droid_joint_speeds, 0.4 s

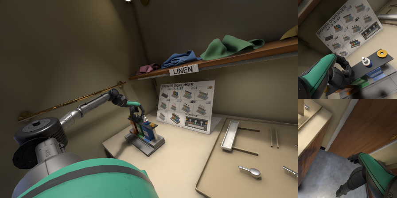R joints 37 54 -10 144 47 -101 46, 448 -217 94, 0 0 -100, 100 1 0, 96, tips 15 -12 123, 21 106 124, 4 106 125, -13 107 122, -28 104 102. L joints 82 123 -69 78 121 -59 -31, 307 734 153, 0 0 -100, -97 -26 0, 25, tips 15 -26 124, 23 -66 125, 7 -67 125, -10 -43 56, -22 -42 51. Torso joints 123. Base. Head 67 9. Camera 176 86 439, 32 91 -27, 88 -39 -27

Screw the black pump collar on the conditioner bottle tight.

[0.00, 0.00, 0.00, 0.00, 0.00, 0.00, 0.00, 0.00, 0.000, 0.000, 0.000, 0.000, 0.000, 0.000, 0.000, 0.000, 0.000, 0.000, 0.000, 0.000, 0.000, 0.000, 0.000, 0.13, -0.19, 0.02, -0.31, 0.13, -0.36, -0.61, 0.89, 0.000, 0.000, 0.000, 0.000, 0.000, 0.000, 0.000, 0.000, 0.000, 0.000, 0.000, 0.000, 0.000, 0.000, 0.000, 0.000, 0.000, 0.000, 0.000, 0.00, 0.00]
